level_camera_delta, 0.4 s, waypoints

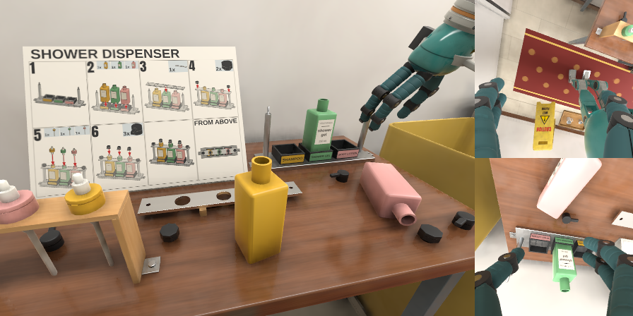R 278 111 391, -17 91 37, -90 1 -44, 79, tips 0 -49 145, 12 47 147, -12 48 147. L -445 -88 -54, 0 100 0, 89 0 45, 126, tips 0 75 145, 12 -74 147, -12 -74 147. Base. Head -27 27. Camera 264, 0 45 89, 100 0 0

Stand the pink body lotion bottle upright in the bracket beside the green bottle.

R502537455514548504501t500500500i500500500m500500500 L500501500500500500500 B500500500
